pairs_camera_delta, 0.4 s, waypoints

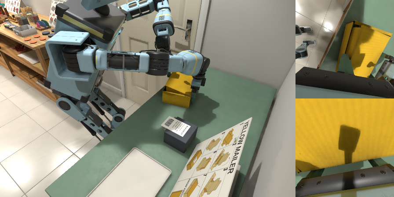R 274 -25 1099, 0 77 63, 36 -59 72, 110. L 129 -143 1133, 22 80 56, 91 3 -41, 0. Base. Camera 715, 0 -77 -64

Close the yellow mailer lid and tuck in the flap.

R: position x=-2 y=+0 z=+2 rotation rx=+0.1 ry=-0.2 rz=+0.0 grip=+1 | L: position x=-4 y=-10 z=-6 rotation rx=-0.3 ry=+0.4 rz=-0.6 grip=+1 | base forward=+0 left=+0 turn_left=+0.0
